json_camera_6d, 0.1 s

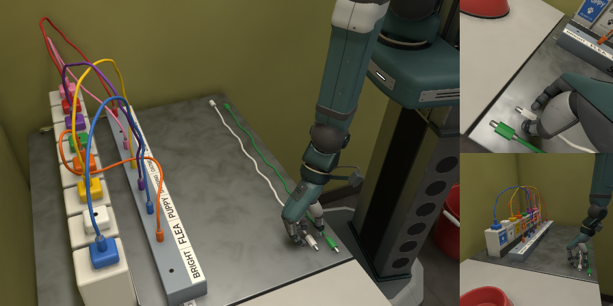R 175 186 889, 33 81 48, -89 44 -12, 12, tips 15 27 125, 16 65 125, 6 43 74. Base. Camera 726, 1 -77 -64
{"arm": {"position": [0.175, 0.186, 0.889], "rotation": [0.310, 0.386, -0.869, -0.891, 0.438, -0.124], "gripper": 0.012, "thumb": [0.015, 0.027, 0.125], "index": [0.016, 0.065, 0.125], "middle": [0.006, 0.043, 0.074]}, "base": [0.000, 0.000, 0.000]}

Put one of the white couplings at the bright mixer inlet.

{"arm": {"position": [0.177, 0.187, 0.891], "rotation": [0.309, 0.388, -0.868, -0.889, 0.442, -0.119], "gripper": 0.005, "thumb": [0.015, 0.033, 0.125], "index": [0.016, 0.062, 0.125], "middle": [0.006, 0.043, 0.074]}, "base": [0.000, 0.000, 0.000]}
